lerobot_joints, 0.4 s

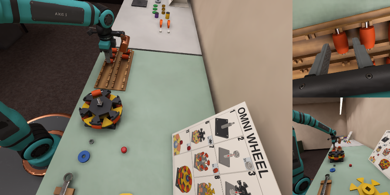R joints -51 -4 116 0 68 54, 399 412 46, 0 0 -100, 7 100 0, 42. Camera 590 -260 581, 3 60 -80, 100 2 5
{"j1.pos": -50.6, "j2.pos": -3.8, "j3.pos": 115.9, "j4.pos": 0.2, "j5.pos": 67.6, "j6.pos": 54.4, "grip.pos": 38}

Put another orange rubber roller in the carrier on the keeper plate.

{"j1.pos": -50.6, "j2.pos": -3.3, "j3.pos": 117.3, "j4.pos": 0.2, "j5.pos": 65.8, "j6.pos": 54.9, "grip.pos": 38}
